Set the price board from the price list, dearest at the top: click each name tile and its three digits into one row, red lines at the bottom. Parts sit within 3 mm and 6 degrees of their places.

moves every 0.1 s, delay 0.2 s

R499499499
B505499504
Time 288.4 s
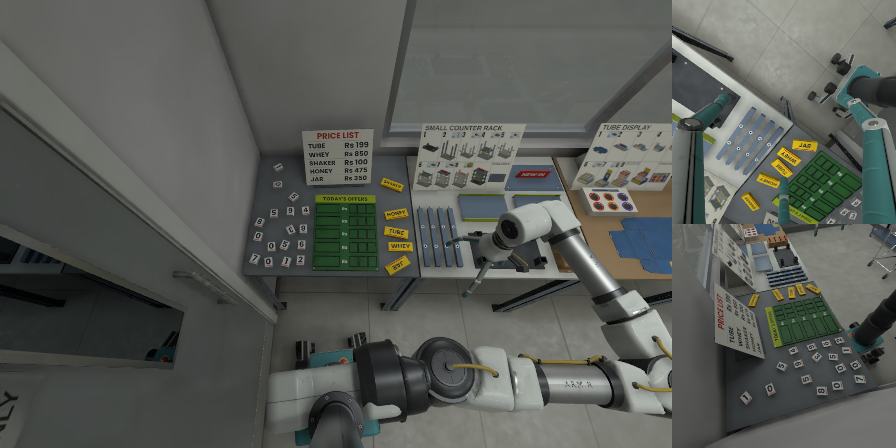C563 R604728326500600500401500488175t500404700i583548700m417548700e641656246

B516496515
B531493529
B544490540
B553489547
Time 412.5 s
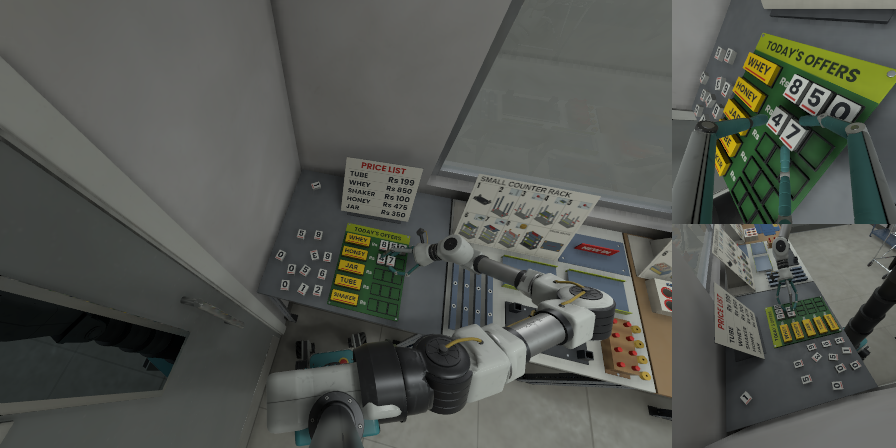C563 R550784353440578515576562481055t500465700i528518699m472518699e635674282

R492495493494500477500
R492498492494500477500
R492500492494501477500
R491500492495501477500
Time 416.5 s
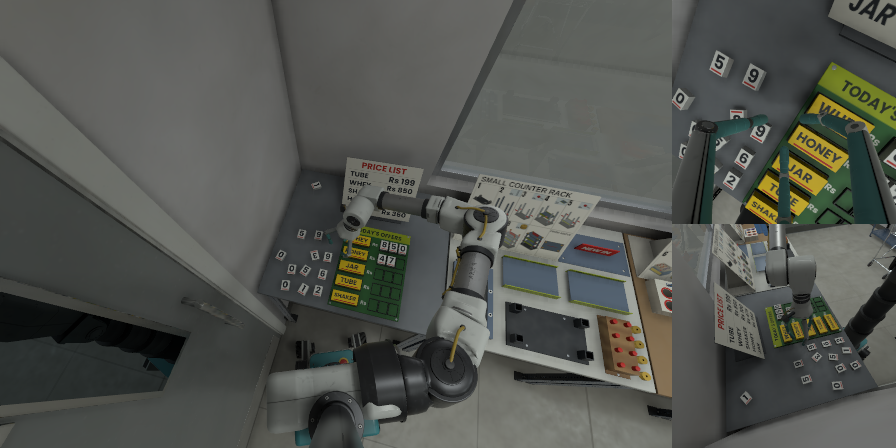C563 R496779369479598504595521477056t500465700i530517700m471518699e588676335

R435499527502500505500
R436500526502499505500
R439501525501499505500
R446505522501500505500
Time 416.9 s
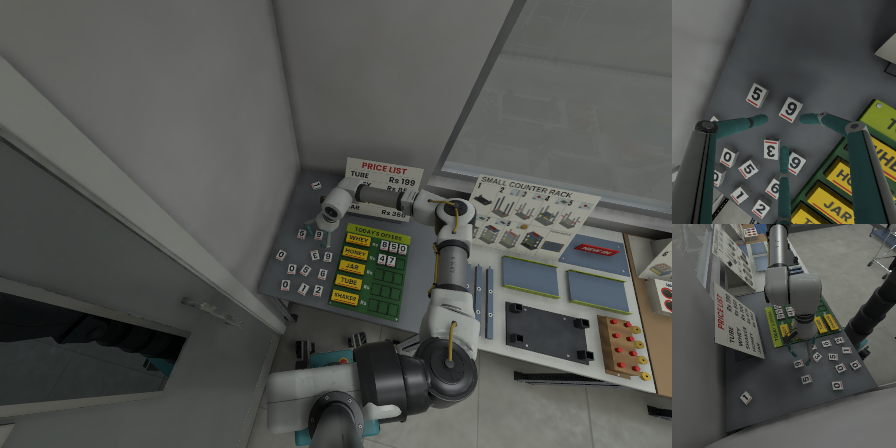C563 R476779378474596506594526477056t500465700i530517700m470518699e571680341

R455508518501500504500
R469512511502500503500
R481513507
R491511502
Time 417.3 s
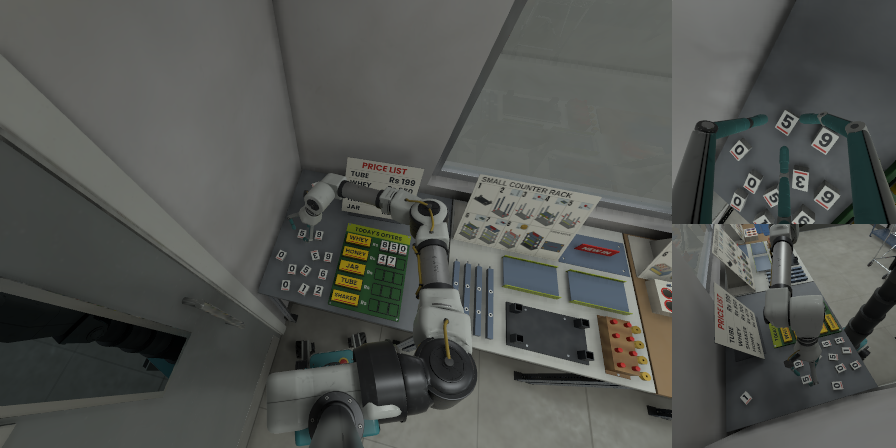C563 R461782384470595506593530478056t500465700i530517700m471518699e558684342

R496508500501500501500
hold
hold
hold
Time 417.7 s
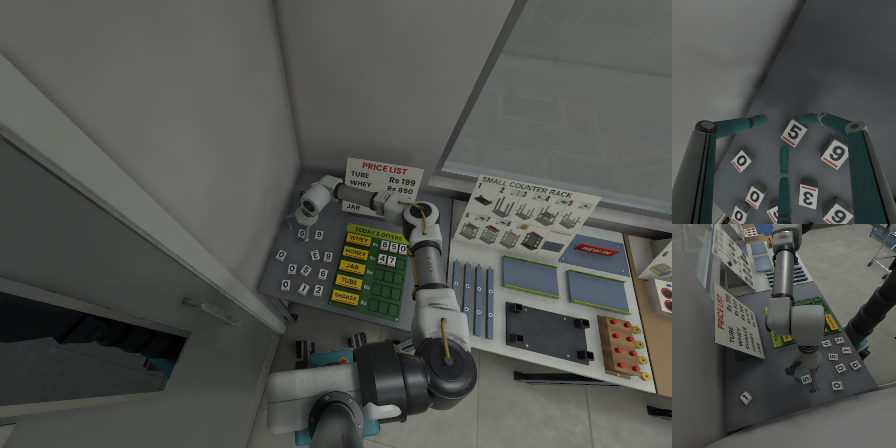C563 R459785385469595507592532479056t500465700i530517700m470518699e556687342

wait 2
R499499498
R499500496500500501500
R499503496
R499506497
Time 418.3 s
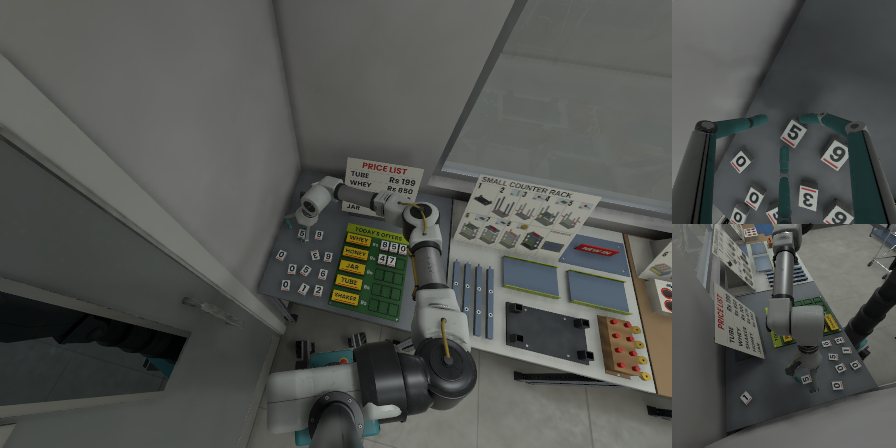C563 R459785385469595507592532479056t500465700i530517700m470518699e557687342

R499508498
R499508499
R499507499
Rt500503500i497499500m502498501
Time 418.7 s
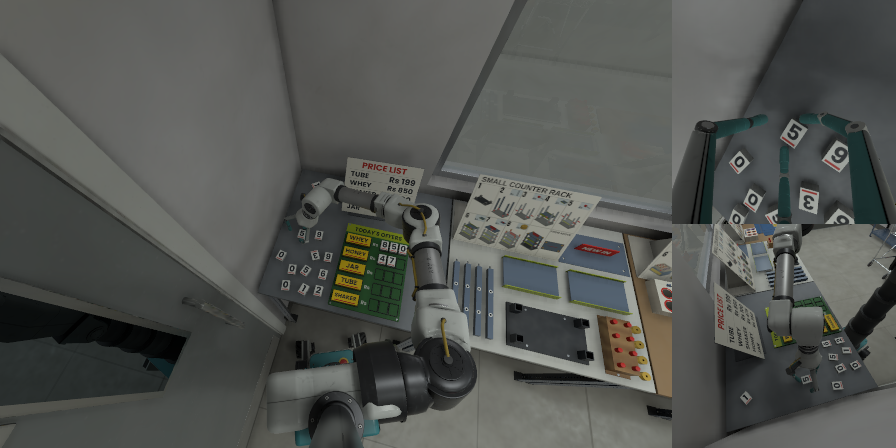C563 R459787385468595507592533478056t500465700i530517700m470518699e557689341

R500502498t500505500i495498500m504497501
R501500498t500505500i495498500m504497500
R501498498t500505499i493496498m506496498
R501495499t500518495i477487492m523487492
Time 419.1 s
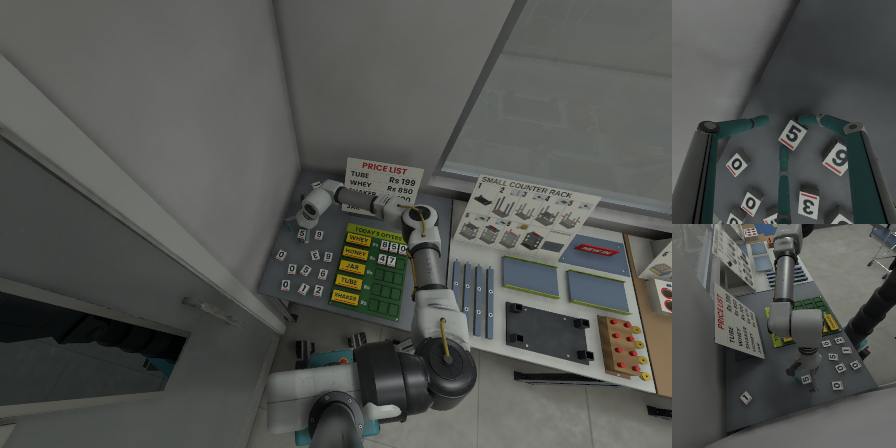C563 R459789385468595507592533478047t500470700i526515700m474515700e556689341

R500489499t500529490i464479485m536480485
R501482499t500496502i500503501m500503501
R508474496t500484505i502508502
R519469492t500478506i502510502m499509502
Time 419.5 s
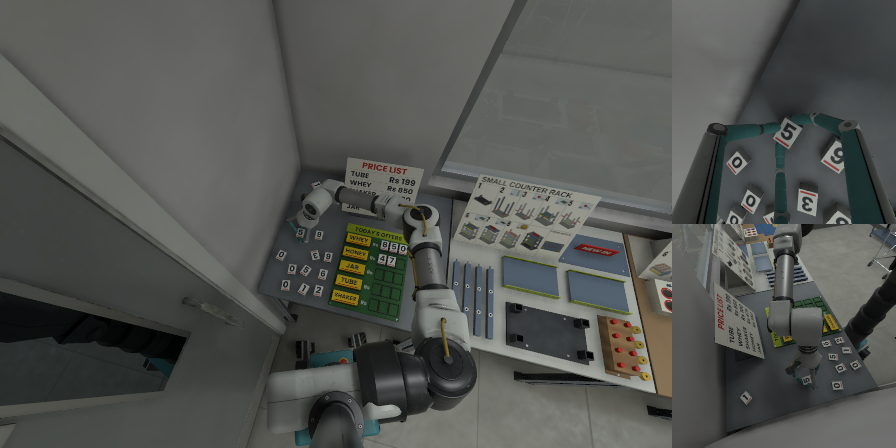C563 R459786384468594507592533479027t500490694i524505698m476506698e557688341

R536473486t500493501i500506501m501506501
R552480481t500501500i499504500
R564490477t500503500i498503500m502502500e564486485
R569495476i498501500
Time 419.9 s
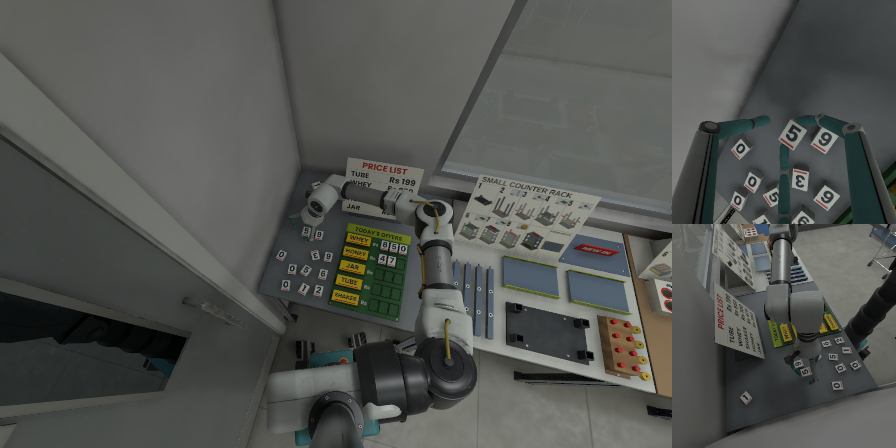C563 R469778381468594507592533478048t500470700i526517700m475517700e569682341

R570497475i498499499m502499499
R570498475i498498499m502498499
R569499475i497497499m502497499
R569499474
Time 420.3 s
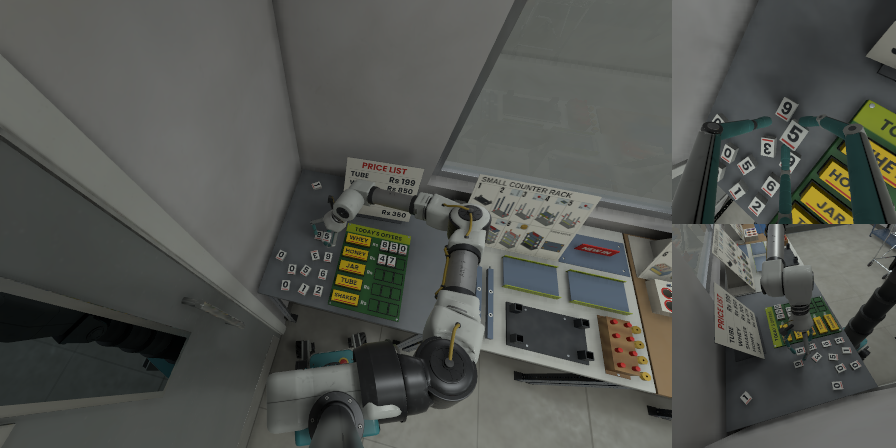C563 R490777374468594508592533478046t500472700i526517700m475517700e590679334

R569499474500501499500i497497499m503498499
R570499474m503498499e555491456
R570499475i497498499e553489453
R570499475e550489450
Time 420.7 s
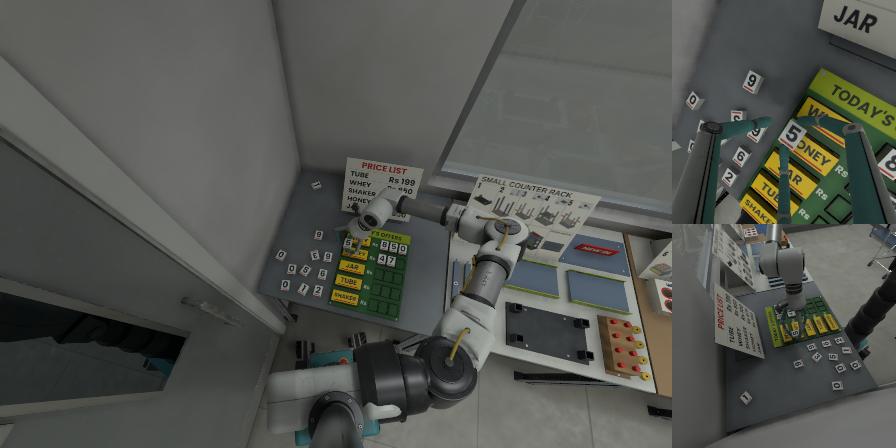C563 R512777367468594508592533478045t500472700i525514699m475515699e608676322

R570499475i496499500m503499500e547489447
R569498475499500500500m504499500
R568499475
R565499476i496499499
